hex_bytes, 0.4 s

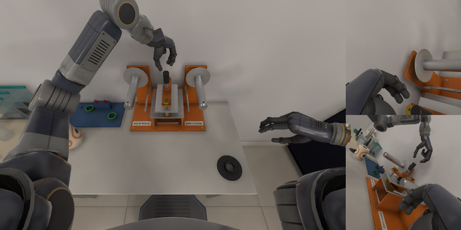R 337 408 208, -41 88 24, -76 -47 44, 49, tips 15 15 125, 24 79 126, 6 79 125, -10 40 66, -21 39 59. L -31 300 457, 0 100 7, -71 5 -71, 34, tips 15 -22 124, 24 -71 125, 7 -71 125, -10 -40 66, -21 -40 58. Base. Head 0 54. Camera 670, 0 81 58, 100 0 0

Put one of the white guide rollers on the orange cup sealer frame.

7F57EF7FF8008008007DF80080080080080080080080080080080080080080080080E7F27FF800800800A6B80080080080080080080080080080080080080680B8157F2938800800800
